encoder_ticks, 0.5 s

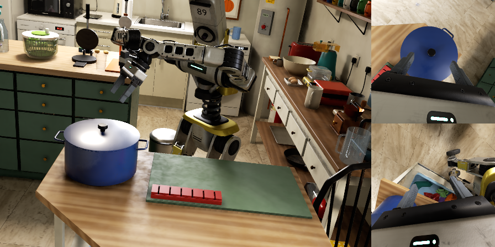R joints 102 65 -80 132 109 -102 -21, 303 -229 232, -1 0 -100, -100 0 1, 81. L joints 120 24 -108 85 -87 62 46, 585 65 307, 55 -17 -82, -29 -96 0, 91. Torso joints 448. Base. Camera 1421 1211 817, -67 -63 -39, -72 69 12
3211,2792,1140,3551,3289,884,1811,81,3419,2326,817,3017,1061,2750,2570,91,448,0,0,2048

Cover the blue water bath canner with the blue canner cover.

3212,2792,1140,3552,3289,883,1812,81,3450,2340,837,3030,1087,2788,2562,91,448,0,0,2048
